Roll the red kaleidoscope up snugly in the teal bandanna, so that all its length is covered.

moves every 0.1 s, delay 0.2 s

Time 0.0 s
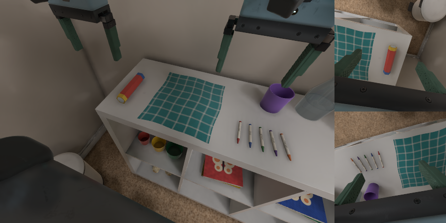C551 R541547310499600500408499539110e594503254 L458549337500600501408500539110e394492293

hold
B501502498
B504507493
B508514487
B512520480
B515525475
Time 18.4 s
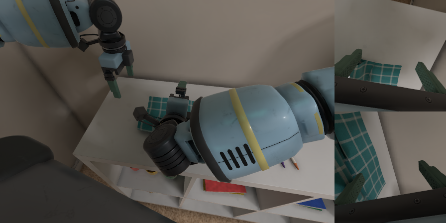C551 R512587330517539590507408538110e565522272 L465585350500600499519501598110e397529313

R506508526e506514502 L500500500
R506510527
R506510527
R506509527
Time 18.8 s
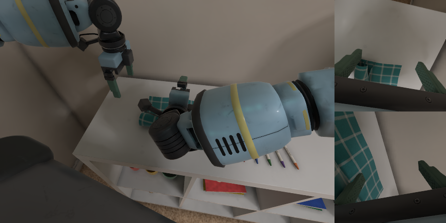C551 R514589340517539590507408539109e566526273 L465584349500600500519500598110e397529313

R505509526
R505511527
R506508527
R506508526
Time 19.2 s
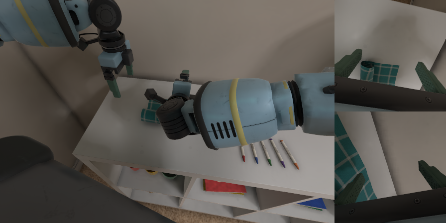C551 R516592352517540590507408539109e565530274 L465584349500600500519500598110e397529313

R504501517
R500483501e501486498
R495473481
R492474464
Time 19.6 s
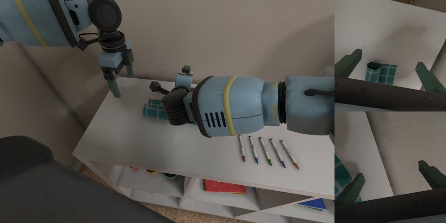C551 R517592361517540590507408539110e564531274 L465584349500600499519501598110e396529313

R492481459e503473494
R493485463e501475494
R495490474e500485496
R498495489
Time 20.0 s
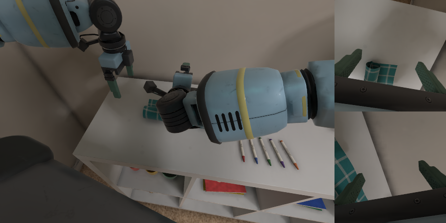C551 R515582346517539590507408538110e566520272 L465585349500600499519501598110e396529313

R500499498
hold
hold
R499513500
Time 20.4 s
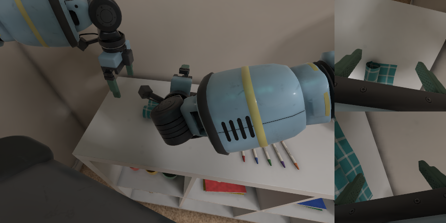C551 R514580341517539590507408539110e566518271 L465584349500600499519501598110e397529313

R500524501
R501519507
R502509514
R504506519
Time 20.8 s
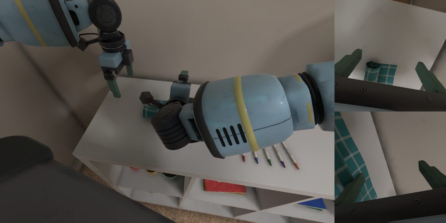C551 R514587343517539590507408538110e565523272 L465584349500600499519501598110e397529313

R505508524
R506511527
R505512526e494511504
R505509526e493509502
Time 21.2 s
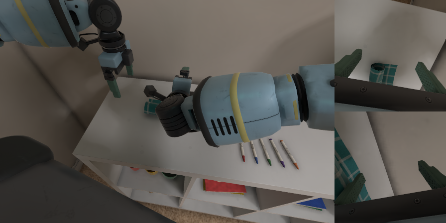C551 R516589353517539590507408539109e565527273 L465584349500600500519500598110e397529313

R505509526e495513502
R505512526e497522503
R506508525e497522503
R504506514e499516502
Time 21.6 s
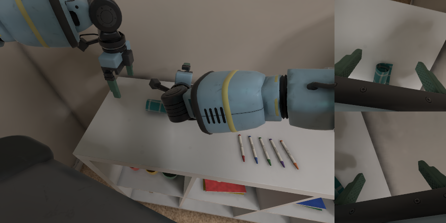C551 R518592364517540590507408539109e563532274 L465585350500600500519500598110e397529313

R502505505
hold
hold
R500492499
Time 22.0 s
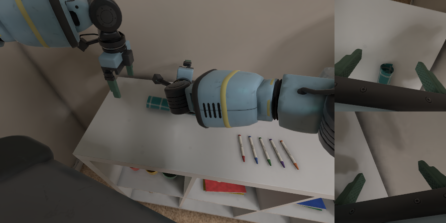C551 R519592368517540590508409540109e563535275 L465585350500600500519500598110e397529313

R500479497
R499465493
R497458488
R496457484
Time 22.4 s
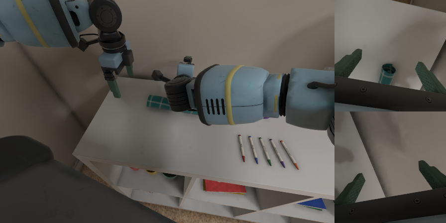C551 R519584366517539590507408539110e565530274 L465585349500600499519501598110e397529313

R497459482e508467491
R497462482
R497466484
R497473487
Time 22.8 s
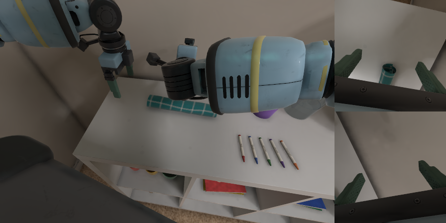C551 R517566359517539591507408538110e568516270 L465585350500600499519501598110e397529313

R498479490
R498489495
hold
R500500500
